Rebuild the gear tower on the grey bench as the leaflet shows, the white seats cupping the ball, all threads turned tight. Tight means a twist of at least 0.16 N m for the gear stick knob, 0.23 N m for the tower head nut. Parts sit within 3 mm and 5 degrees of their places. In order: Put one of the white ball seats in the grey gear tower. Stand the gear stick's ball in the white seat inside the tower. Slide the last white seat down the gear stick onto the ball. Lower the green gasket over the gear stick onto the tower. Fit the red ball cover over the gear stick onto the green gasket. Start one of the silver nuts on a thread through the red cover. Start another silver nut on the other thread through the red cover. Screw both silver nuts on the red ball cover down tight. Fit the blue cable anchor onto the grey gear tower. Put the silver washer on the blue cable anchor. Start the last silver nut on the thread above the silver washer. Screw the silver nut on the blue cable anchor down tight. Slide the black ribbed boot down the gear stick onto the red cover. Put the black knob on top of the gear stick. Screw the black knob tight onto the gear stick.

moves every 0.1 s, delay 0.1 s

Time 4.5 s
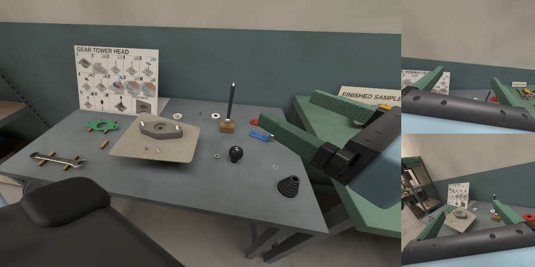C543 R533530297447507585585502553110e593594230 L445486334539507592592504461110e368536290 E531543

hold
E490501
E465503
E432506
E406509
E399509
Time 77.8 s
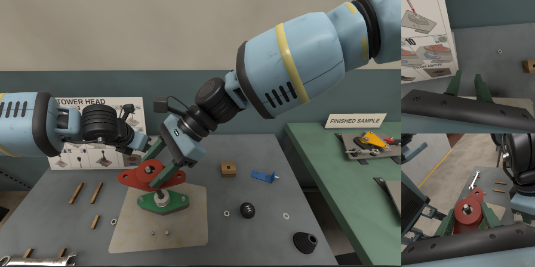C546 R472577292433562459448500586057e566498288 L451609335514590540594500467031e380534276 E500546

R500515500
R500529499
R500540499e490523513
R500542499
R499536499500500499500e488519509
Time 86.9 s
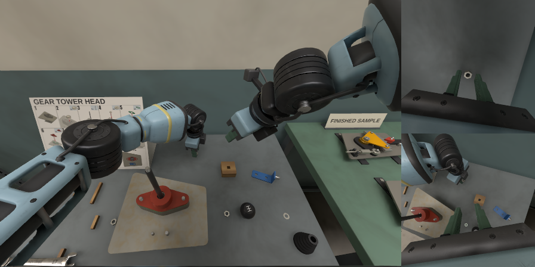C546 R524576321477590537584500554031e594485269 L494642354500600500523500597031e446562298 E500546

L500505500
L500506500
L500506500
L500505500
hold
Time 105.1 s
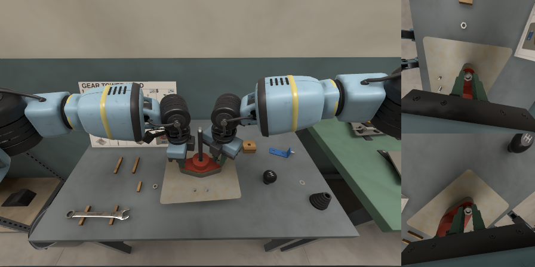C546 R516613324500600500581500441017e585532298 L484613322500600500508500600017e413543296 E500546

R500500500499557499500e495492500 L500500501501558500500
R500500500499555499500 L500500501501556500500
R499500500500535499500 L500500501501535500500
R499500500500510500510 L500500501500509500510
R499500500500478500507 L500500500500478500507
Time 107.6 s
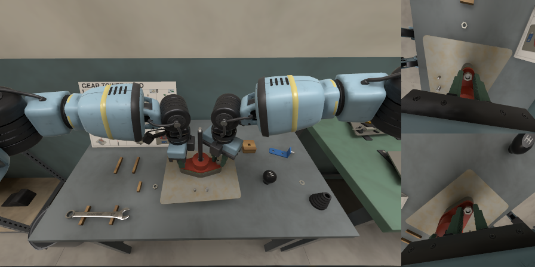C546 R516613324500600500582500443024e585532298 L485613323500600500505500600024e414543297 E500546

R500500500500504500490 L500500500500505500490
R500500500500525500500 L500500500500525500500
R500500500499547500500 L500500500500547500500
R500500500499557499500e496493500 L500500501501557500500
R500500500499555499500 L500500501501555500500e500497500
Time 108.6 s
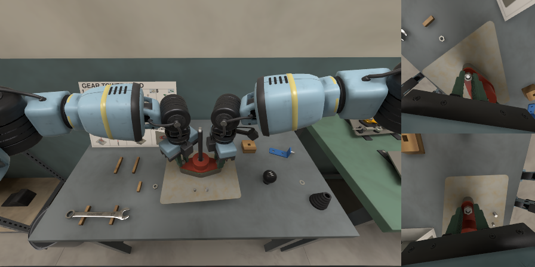C546 R516613323500600500532500405024e584530298 L485613323500600500565500576017e414543297 E500546

R500500501500445501500e502503500 L500500501500444500500
R500501500501465500500 L500500500500463500500
R500500500501490500490 L500500499500490500490
R500500500500522500500 L500500500500522500500e500497500
R500500500499547500500 L500500500500547500500
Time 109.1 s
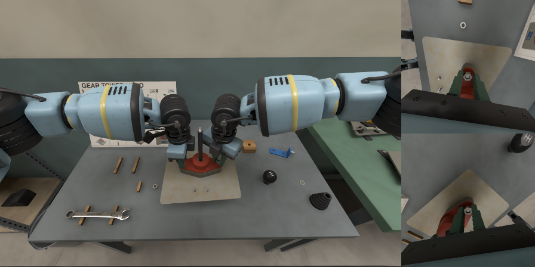C546 R516612324500600500579500438017e585531298 L485613322500600500512500599019e414543297 E500546

R500500500499558499500 L500500501501558500500
R500500500499556499500 L500500501501556500500
R500500500500535500500 L500500501501535500500
R500500500500509500510 L500500501500509500510
R500500500500478500507 L500500501500478500506e501497500
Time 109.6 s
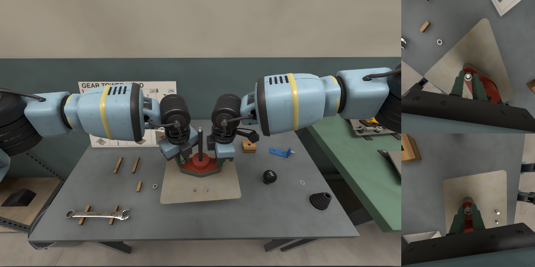C546 R516612323500600500509500400018e584530298 L485613322500600500580500560019e413543297 E500546

R500500500500454500500 L500500500500454500500
R500500501500442501500 L500500499500443500500
R500500500500444501500e502503500 L500501499499444499500
R500500500501465501500 L500500500500464499500
R500500500501491500490 L500500500500491500489
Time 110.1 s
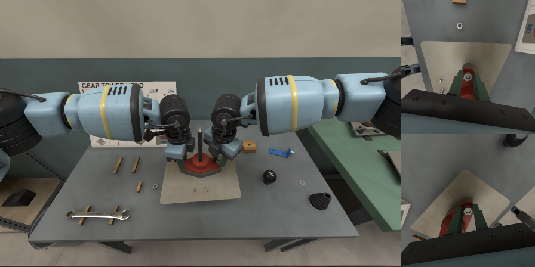C546 R516613324500600499579500439024e585532298 L484614323500600500511500599024e413543296 E500546

R500501500500522499500 L500500500500523501500
R500501500499546499500 L500500501500546501500e501497500
R500501500499558500500 L500500501500557500500
R500501500499556499500 L500500501501555500500
R500501500499536499500 L500500501501536500500
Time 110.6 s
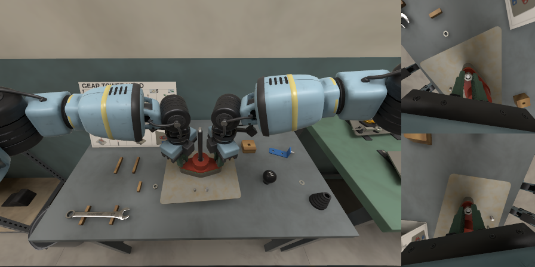C546 R516613324500600500529500404017e584530298 L484614323500600500567500575017e414543297 E500546

R500500500500509500510 L500500501500509500510
R500500500500477500507 L500500501500478500507
R500500501500453500500 L500500500500454500500e500498500
R500500501501443501500 L500500499500443500500
R500500500501445501500e503504500 L500500500500444499500
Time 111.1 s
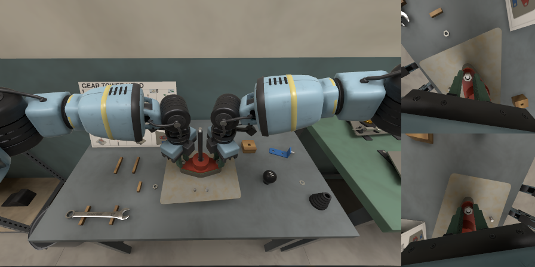C546 R516613324501600500551500414024e584531298 L484614323500600500547500588024e414543296 E500546

R500501499500464501500 L500500500500464499500
R499500500500490500490 L500500500500491500490
R500499500500522500500 L500499500500522500500
R500499500500547499500 L500500501500547500500e501497500
R500499500499558499500 L500500501500558500500
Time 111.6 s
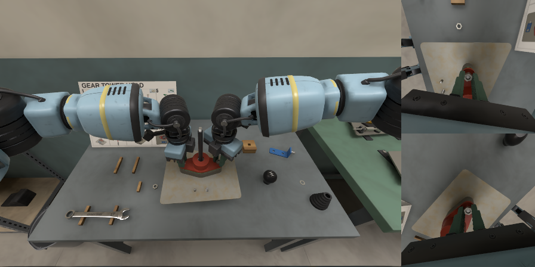C546 R516613323500600500567500425017e585532298 L484613322500600500529500596017e413543296 E500546

R500499500499556499500 L500500501501556500500
R500499500500536500500 L500500500501535500500
R500499500500510500510e498497500 L500500500501509500510
R500499501500478500507 L500500500500478500507
R500500500500453500500 L500500500500454500500
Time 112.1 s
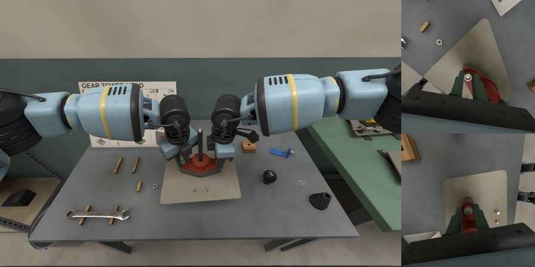C546 R516613324500600500514500401026e584530298 L484614323500600500577500564026e413543296 E500546

R500501500500442501500e502505500 L500500500499442500500e501498501
R500501500501445501500 L501500500499445500500
R501500500501465500500 L500500500500465500500
R500500500500491500490 L500500500500491500490
R500500500500522500500 L500500500500522500500
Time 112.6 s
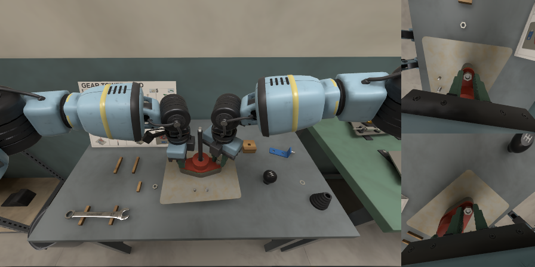C546 R516612324500600500582500442018e585532298 L484613322500600500507500600018e414542296 E500546

R500500500499546500500 L500500501501546500500
R500500500499557499500 L500500501501558500500
R499500500499556499500e495492500 L500500501501556500500e501498500
R499500500500536499500 L500500501500535500500
R499500500500509500510 L500500500500509500510
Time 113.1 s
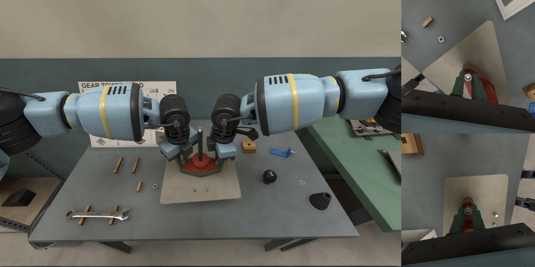C546 R516613324500600500513500401017e584530298 L484613323500600500578500563017e413543297 E500546

R499500500500477501507 L500500500500478500507
R500501500500453501500 L500500500500454500500
R501500500501443500500 L500501500500442500500
R501500501501445500500 L500500500500444500500
R500500500500465500500e500501500 L500500500500465500500
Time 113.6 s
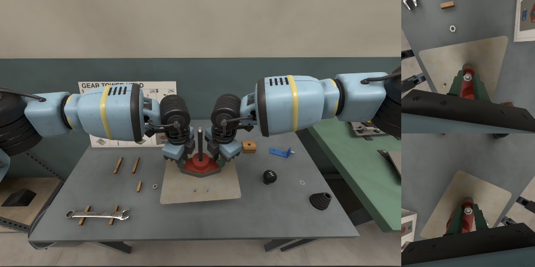C546 R516613324500600500568500427024e585532298 L484614323500600500527500596024e413543296 E500546

R500500500500487500500 L500500500500487500500
hold
hold
R500500500500525500490 L500500500500525500490
R500500500500549500500 L500500500500549500500e500497500
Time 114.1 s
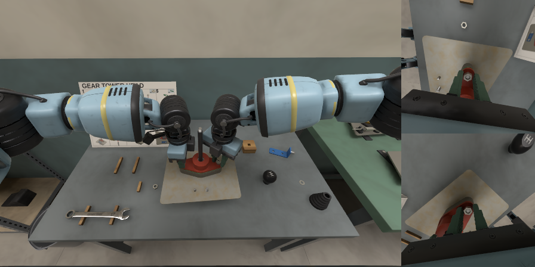C546 R516613324501600500580500440024e585532298 L484614323500600500510500600024e414543297 E500546

R500500500499559500500 L500500500500559500500
R500500500499555499500 L500500501501555500500
R500500500499535499500 L500500501501535500500
R499500500500509500506 L500500501500509500506
R500500500500478501500e500499500 L500500501500478500500
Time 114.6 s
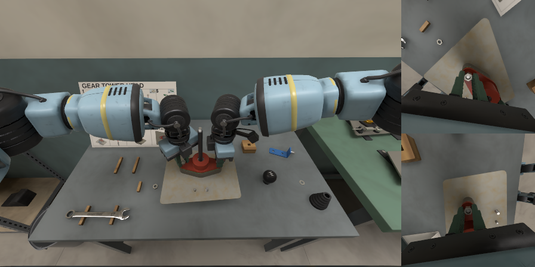C546 R516613324500600500509500400019e584531298 L485614323500600500580500560018e413543297 E500546

R500500500500453501500 L500500501500454500500
R500500500501442500500 L500500499500443500500e500497500
R500500501501445500500 L500500499500445500500
R500500500500465500500 L500500500499465500500
R500500500500491501489 L500501500499490500489
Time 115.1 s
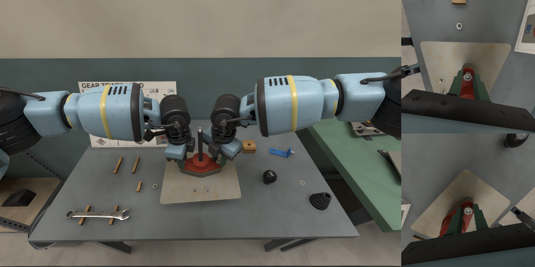C546 R516613324501600500579499439024e585532298 L484614323500600500511500599024e414542297 E500546

R500500500500523500500 L500500500500522500500
R500500500500547499500 L500500501501547500500
R500500500499557499500e495492500 L500500501501558500500
R500500500499555500500 L500500501501555500500
R500500500500536500500 L500500501501535500500
